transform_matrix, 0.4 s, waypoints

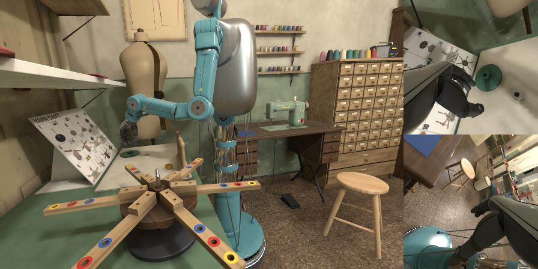R 1 -254 0, 3 28 -96, -100 -4 -4, 96, tips 15 -12 123, 21 106 124, 4 106 125. L 428 262 90, 0 0 -100, -95 33 0, 42, tips 15 -18 124, 24 -75 125, 6 -75 125. Base. Camera -113 1040 329, 23 -95 -24, -97 -22 -5
right matrix: 0.047 -0.999 0.026 0.001 -0.959 -0.038 0.281 -0.254 -0.280 -0.038 -0.959 0.000; gripper: 0.096; thumb: 0.015 -0.012 0.123; index: 0.021 0.106 0.124; middle: 0.004 0.106 0.125
left matrix: -0.325 -0.946 0.000 0.428 -0.946 0.325 0.001 0.262 -0.001 0.001 -1.000 0.090; gripper: 0.042; thumb: 0.015 -0.018 0.124; index: 0.024 -0.075 0.125; middle: 0.006 -0.075 0.125
base: 0.000 0.000 0.000

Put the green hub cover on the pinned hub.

right matrix: 0.047 -0.999 0.026 0.002 -0.959 -0.037 0.282 -0.254 -0.280 -0.038 -0.959 0.000
left matrix: -0.345 -0.939 0.004 0.485 -0.939 0.345 0.005 0.204 -0.006 -0.002 -1.000 0.064; gripper: 0.043; index: 0.023 -0.075 0.125
